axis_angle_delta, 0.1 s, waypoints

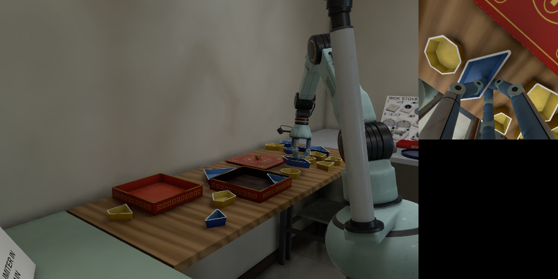R 336 -324 53, -2 15 -99, 13 -98 -15, 0, tips 0 -9 146, 5 4 146, -5 4 145. Base. Camera -371 1061 447, 65 -73 -20, -75 -66 0

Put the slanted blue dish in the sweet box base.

position: 0.1 1.9 1.0; rotation: 0.00 0.01 1.00 9.2; gripper: 1.9; thumb: 0.0 2.0 -1.3; index: -2.4 -1.5 -2.0; middle: 2.3 -1.4 -2.0
base: 0.0 0.0 0.0
